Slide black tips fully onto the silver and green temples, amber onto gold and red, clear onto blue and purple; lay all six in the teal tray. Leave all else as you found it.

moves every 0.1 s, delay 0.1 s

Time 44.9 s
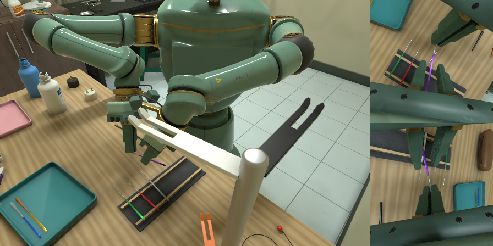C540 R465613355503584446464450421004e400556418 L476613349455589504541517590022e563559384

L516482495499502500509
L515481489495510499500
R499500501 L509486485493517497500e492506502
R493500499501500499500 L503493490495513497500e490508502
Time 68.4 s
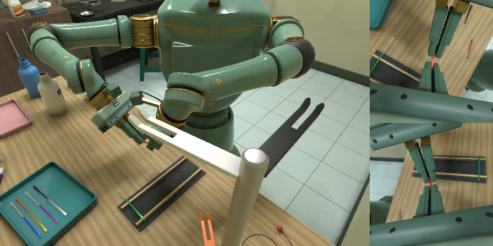C540 R472610362564571470457500409003e389569433 L477612359458589519542501591003e564561384

hold
hold
R501500501500500500517
hold
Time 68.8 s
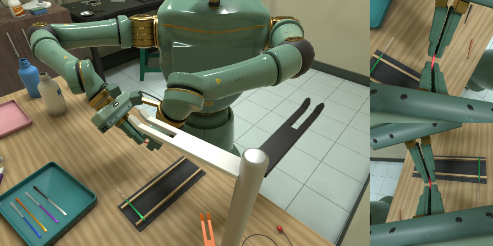C540 R472610362564570470458500409004e389569433 L477612359459589519542500591003e563561384

hold
hold
hold
hold
R490492505
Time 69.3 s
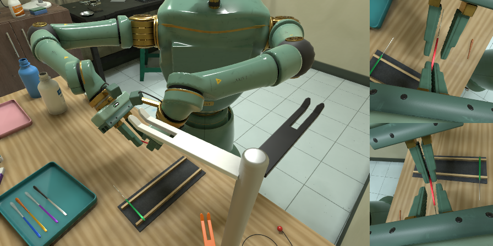C540 R472610362564570470458500409020e389569433 L477612359459589519542500591003e563561384

R483486512500500501506
R487484524503500507500 L500499502
R497490534507501514507 L501500500
R507505539511502520500 L504501493497500502500
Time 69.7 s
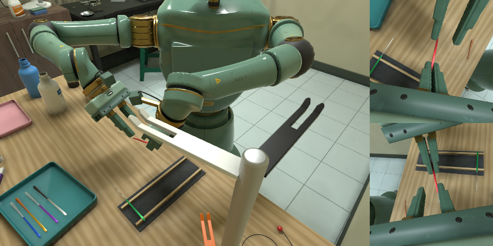C540 R467605371557578473457500410033e387567439 L477612359459589519542500591003e563561384

R513522540512503523505 L506503486493500504500
R514534535511503521500e512486471 L509505478488500506500e519498496
R512539531509502517500 L510506473486500507500
R509533529507501512500 L509505476488500506500
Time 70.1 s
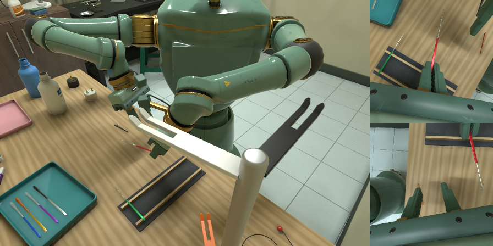C540 R472618386530594484453500412038e392562429 L481614351452588505541517589003e570561382

R507523527505501508500 L507504483492500504500
R504511518 L504501491495500502500
R502503507500500502503
L500499501
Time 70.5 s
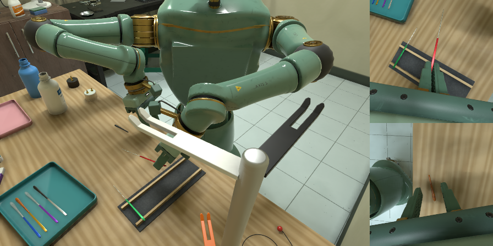C540 R474624393523597487452499412041e394563425 L483616346449586498541526588003e574563382

hold
hold
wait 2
R500508501501500499474
R501516501501500499472
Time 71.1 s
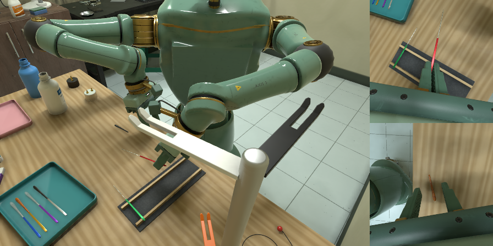C540 R474625393522597487453499412041e394563425 L483616346449586498541526588003e574562382

R501517501
R501513501
R501507501
R500502501
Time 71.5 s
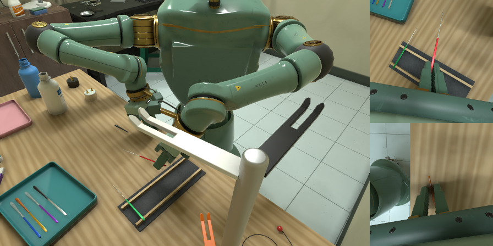C540 R474632393523597488453500412013e394566424 L483616346449586498541526588003e574562382

hold
R500500501500500500487
hold
hold
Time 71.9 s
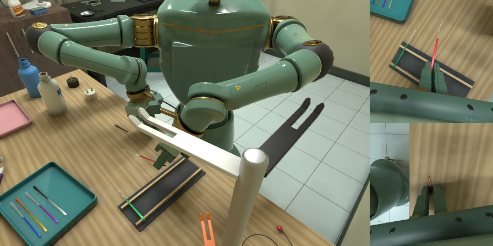C540 R474632393523597488453500412004e394566424 L483615346449586498541526588003e574562382

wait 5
R500500500
hold
R500500499
hold
R500500500
R500498500
R500489497
R498479493
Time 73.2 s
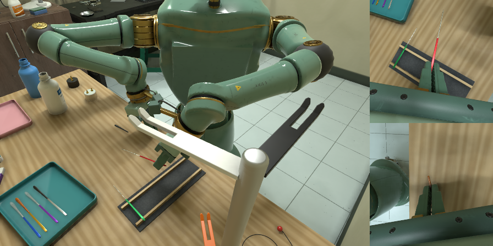C540 R474631393523597488453501412004e394566424 L483616346449586498541526588003e574562382

R489473486496500503500
R478472479491499506500e494487514
R466478472486498508500e492489521
R459484468483498510500e490498524
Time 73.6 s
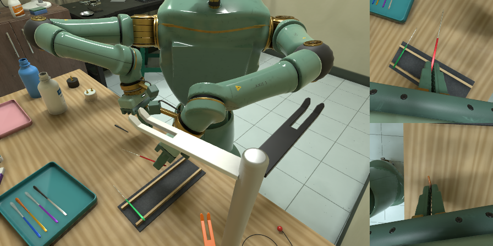C540 R468620385519596479454490412004e392561430 L483616346449586498541526588003e574562382

R456487466481498511500e489505525
R457487467481498511500e490507524
R465488470483498509500e493506519
R476490473486499507500
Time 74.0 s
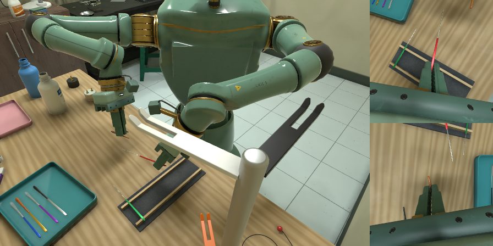C540 R450615371507589455460461417004e387563439 L483616346449586498541526588003e574562382

R493494480491499505500
R508498487
R510499494
R504499499499500500500
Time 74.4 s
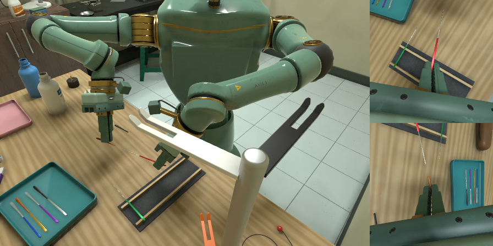C540 R448613363503584446463451421004e389562436 L483616346449586498541526588003e574562382

L500499501
hold
hold
hold
hold
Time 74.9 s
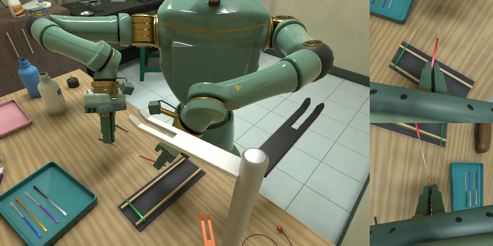C540 R449613363503584445463450422004e389562436 L483616346449586498541526588003e574562382

R504501499
R507502497
R506501496
R504500498
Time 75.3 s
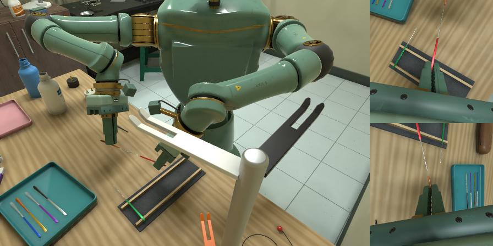C540 R451613362503584445463450422004e390562434 L483616346449586498541526588003e574562382

R503500500
hold
hold
R500499500
hold
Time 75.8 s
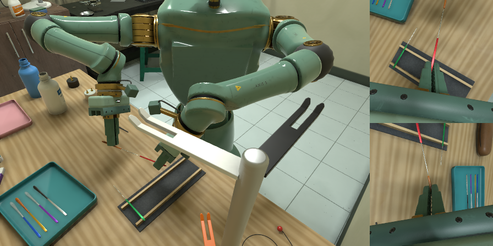C540 R451613361503584445463450422004e390562433 L483616346449586498541526588003e574562382

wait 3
R501499501
R502499500
R502499500
R502500500
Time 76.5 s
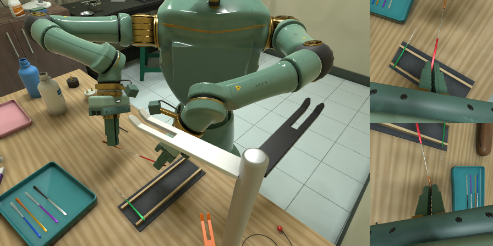C540 R452613361503584445463450422004e390561432 L483616346449586498541526588003e574562382

R502500500
R503499499
hold
hold
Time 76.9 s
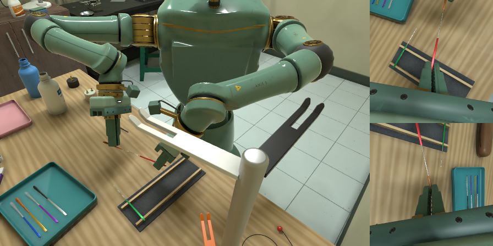C540 R453613361503584445463450422004e391561431 L483616346449586498541526588003e574562382

hold
hold
R505499499
R509499496
R513500494
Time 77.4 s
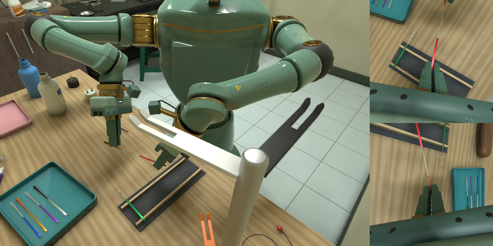C540 R454613360503584445463450422004e392560429 L483616346449586498541526588003e574562382

R516499492
R517499492
R518498492
R517499492
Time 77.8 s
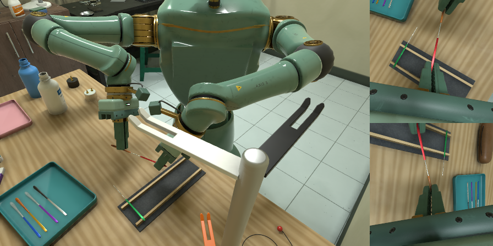C540 R460614357502584446463450421004e397558422 L484616345450586498541526588003e574562382

R517498492
R513499494
R510499495
R506499497
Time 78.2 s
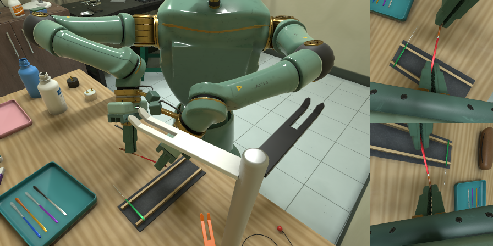C540 R466613355502584446463450421004e400557417 L483616345450586498541526588003e574562382

hold
hold
R501498500
R499498501
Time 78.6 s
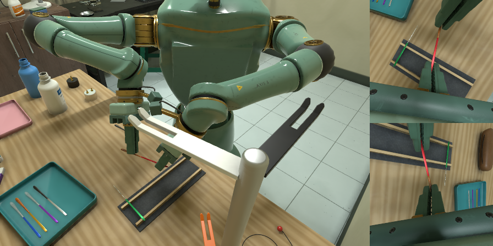C540 R466613355502584446463450422004e401557417 L484616345450587498540526588003e574562382

R498499502
R497499502e497498505
R497499502
hold
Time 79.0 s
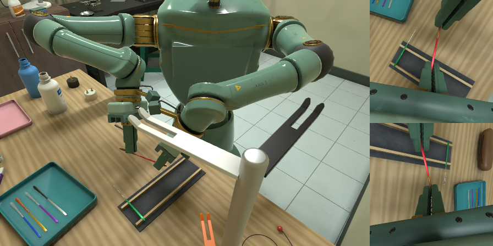C540 R465613355503584445463450421004e399557418 L483616346449586498540526588003e574563382

hold
hold
L501500500500500500519
hold
hold
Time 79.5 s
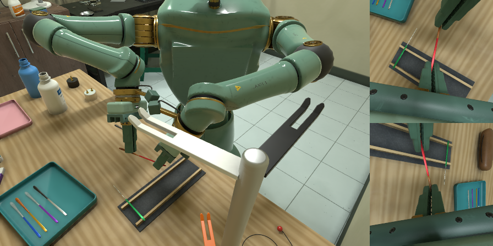C540 R465613355503584445463450422004e399557419 L483616346449586498540526588020e574563382

hold
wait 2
L509490499
L516482500501500499500
L516481509508500496500
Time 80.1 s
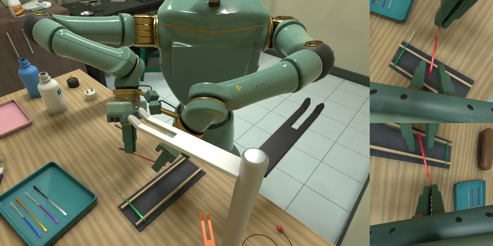C540 R464613355503584445463450422004e399557419 L485613345449586498540526588022e577560382

L511487520515501492500
R494500499502501499500 L504499523516501492500
R488500497503501498500 L500509519513500494500
R477499494505502497500 L499509511507500496500
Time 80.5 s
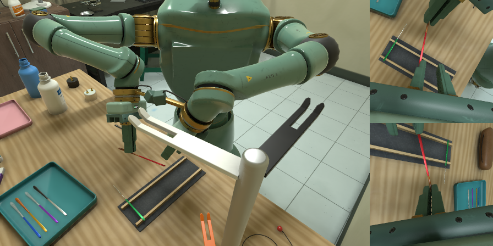C540 R463613355503585447462452421004e398557420 L489610353457589515542505591022e574560382

R466499491508503496500 L500503504
R456498488511504495500
R450498487512505494500
R448498486512505493500
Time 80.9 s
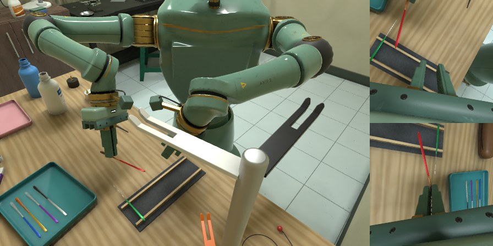C540 R448613350507591458456465417004e394560426 L489612354459589518542501591022e573560382

R448498486512505493500
R448498486513505493500
R450498487512504493500
R457497489510504494500
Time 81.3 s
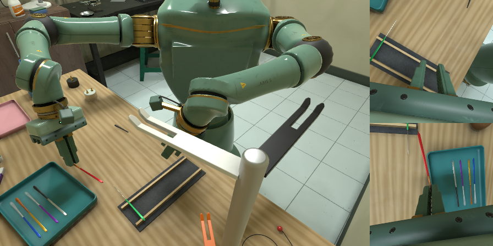C540 R425612343515596476447487416004e394561425 L489612354459589518542501591022e573560382

R466498491508503495500e510495485
R477498494505502497500
R487498496502502499500
R494499499501501500500
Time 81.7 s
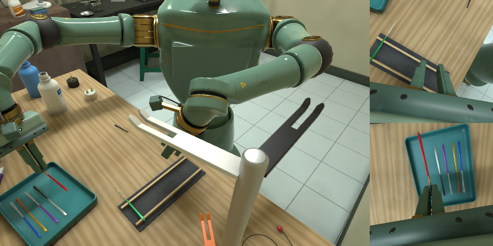C540 R413612339521597485444500417004e398559420 L489612354459589519542501591022e573560382

hold
hold
hold
hold
R500510501
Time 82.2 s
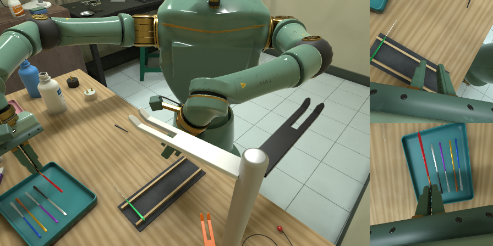C540 R412612339521597485443500418004e398559419 L489612354459589519542501591022e573560382

R500522501
R500532501
R500535501
R500529501
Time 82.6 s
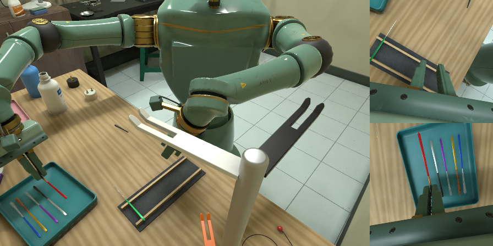C540 R412622339521597486443500418004e397565419 L489612354459589519542501591022e573560382

R500520501499501500510
R500509501499501500508
R500503501500500500500
hold
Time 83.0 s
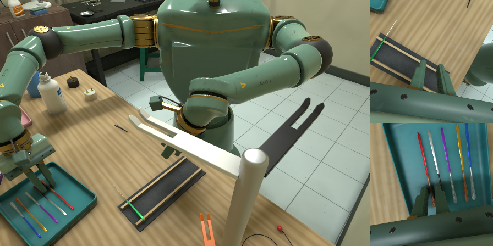C540 R412630339521597485443500418012e397567419 L489612354459589519542501591022e573560382

hold
hold
hold
hold
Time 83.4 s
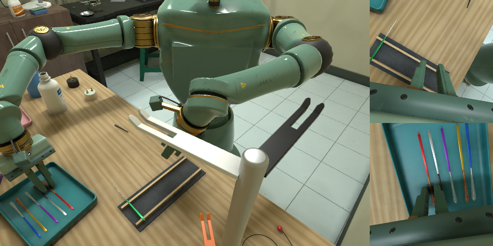C540 R412630339521597485443500418012e397567419 L489612354459589519542501591022e573560382

R500498501
hold
hold
hold
R504486499499500499500
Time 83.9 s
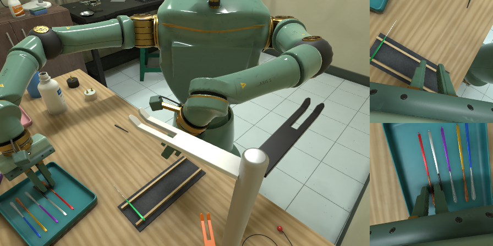C540 R412629339521597485443500418012e397567419 L489612354459589519542501591022e573560382

R511474498498501498507
R531478493495503494500
R551490487492505490512
R563497483490505487500e501506498
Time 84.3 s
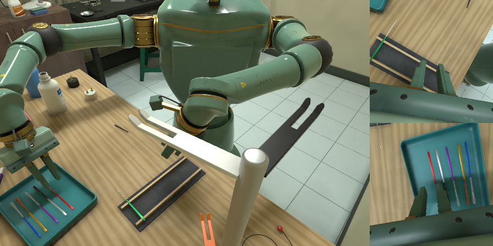C540 R424622336529593478440500420026e397566420 L489612355459589519542501591022e573560382

R566498483489506486507
R567498483488506486500
R565499483487506487505
R560499484488505488500
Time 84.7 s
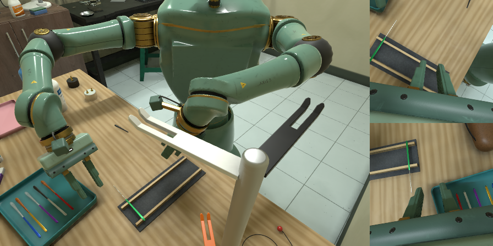C540 R452622329543581461433499426038e398570417 L489612354459589519542501591022e572560382

R552499487490505489500
R537499491492504492500
R522499495495502495500
R510499499
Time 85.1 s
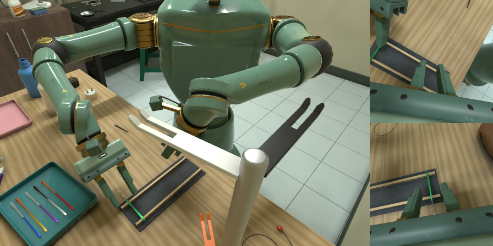C540 R468621325549571450429500429038e401573413 L489612354459589519542501591022e572560382

R503499500499500499503
hold
hold
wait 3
R501508501500499501474e501500498
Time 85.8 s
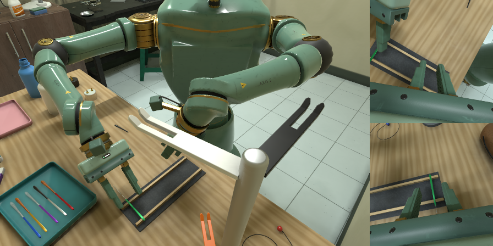C540 R469621325550571450429500429041e401574413 L489612354459589519542501591022e573560382

R502516500500499501472e502503497
R502517500
R501513501
R500507501
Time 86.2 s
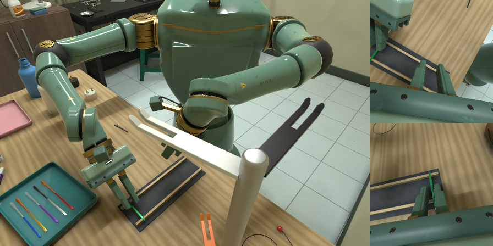C540 R469627325550571450430500429013e402576412 L489612354459589519542501591022e573560382

hold
hold
R501499501500500500487
hold
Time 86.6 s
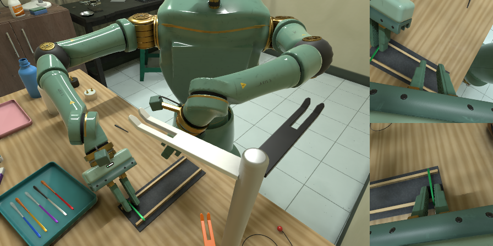C540 R469629325550571450430500429013e402576412 L489612354459589519542501591022e573560382

hold
hold
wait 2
R500487501 L500499501501500500500
R500475504499498500500 L500500501
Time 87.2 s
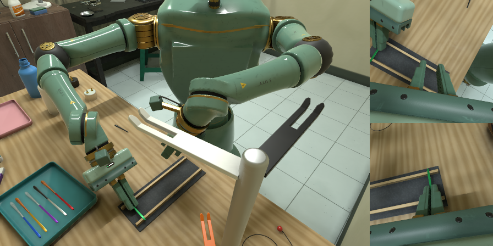C540 R470627325550571450430500429003e402575412 L489612354459589519542500591022e572560382

R502470520500494500500
R504473539500490500500
R505477552500486499500
R506481557501484499500
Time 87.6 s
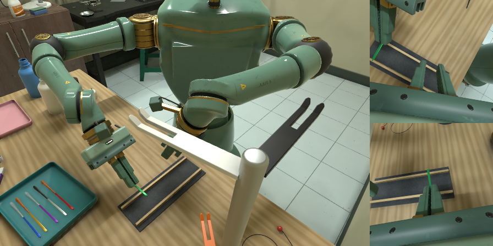C540 R470616339556570456439499420003e395572421 L488612355459589520542500591022e572561382

R506485555501485500500
R506487549500486500500e488496526
R505490536501489499500e491496520
R503494523501493499500
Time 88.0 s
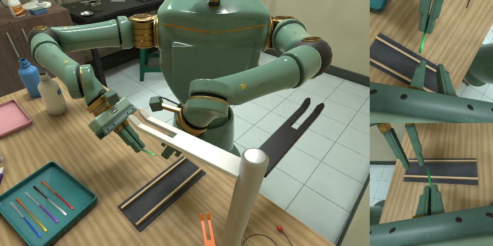C540 R472610359563570468456499410003e390570432 L489612355459589519542500591022e572560382

R501498512
R501499505
hold
hold
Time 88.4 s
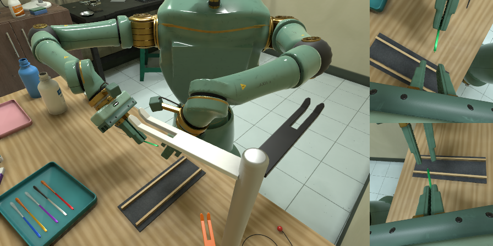C540 R472610362564570470458500409003e389570433 L488612355459589519542500591022e572560382

hold
L493499504500499500500
L485499507500499500495
L481499509
L481499510500500501494
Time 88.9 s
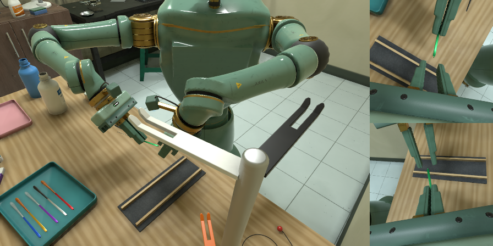C540 R472610362564570470458500409003e389570433 L484612356459589519542500591017e568560383

L483499509
L486499507
L492499505
hold
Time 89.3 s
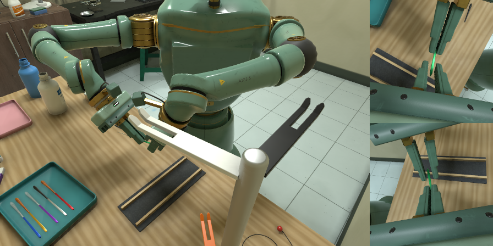C540 R472610362564570470458500409003e389570433 L477612359458589519542500591014e563561384

L500499501
L500500501500500500486
hold
hold
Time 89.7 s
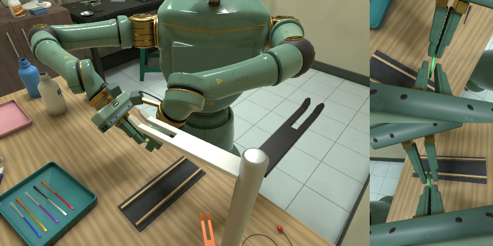C540 R472610362564570470458500409003e389570433 L477612360458589519542500591004e563561384

hold
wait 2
R500499500500499500517
hold
L500499500
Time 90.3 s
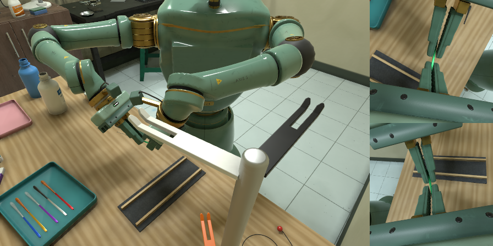C540 R472610362565570471459500409020e389570433 L477612360458589519542500591003e563561384

hold
hold
hold
R490492506
R479485513500501501506
